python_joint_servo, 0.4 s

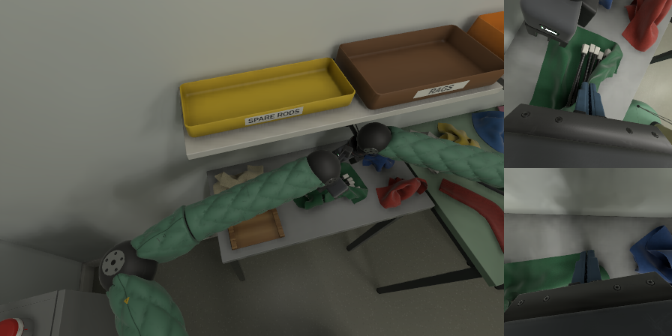R joints 83 47 -83 107 71 -77 44, 834 -176 24, 36 12 -93, 30 -95 0, 2. L joints 83 30 -80 111 82 -71 9, 708 -98 70, 14 -44 -89, -95 -30 0, 2. Torso joints 452. Base. Camera 417 211 748, 52 -9 -85, -21 -98 -3
right.servo_j([1.450, 0.814, -1.446, 1.864, 1.231, -1.340, 0.765])
right.gripper.move(0.002)
left.servo_j([1.453, 0.516, -1.394, 1.945, 1.436, -1.239, 0.153])
left.gripper.move(0.002)
torso.move(0.452)
base.move(0.000, 0.000, 0.000)

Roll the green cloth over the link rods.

right.servo_j([1.446, 0.799, -1.451, 1.838, 1.248, -1.357, 0.750])
right.gripper.move(0.012)
left.gripper.move(0.000)
